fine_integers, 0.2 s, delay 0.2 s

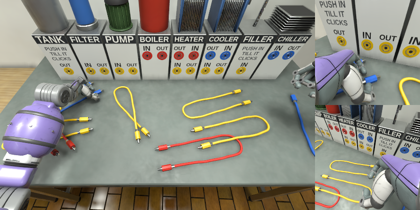R 423 -402 192, -26 41 -87, 96 18 -21, 16, tips 17 25 106, 17 68 107, 6 43 74, -10 40 66. L 594 273 9, 30 -44 -85, -83 -56 0, 15, tips 17 -26 106, 17 -68 108, 6 -43 75, -10 -40 66. Base. Head 0 52. Camera 143 -1 501, 61 0 -79, 0 -100 0
42283,-40170,19220,-17408,-19873,-1956,1571,1730,2523,10606,1707,6847,10749,640,4340,7418,-1026,4003,6559,59406,27295,909,24644,-13154,7115,1523,1739,-2564,10639,1736,-6826,10773,610,-4349,7456,-998,-4017,6577,0,0,0,-9,9091

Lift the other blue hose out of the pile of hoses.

42237,-40122,19274,-17411,-19878,-1959,1565,1726,2501,10650,1695,6831,10740,641,4358,7391,-1025,4010,6538,59537,26986,-345,24644,-13163,7139,1520,1708,-2629,10594,1734,-6831,10777,607,-4314,7457,-999,-4010,6576,-4,6,2,5,9087
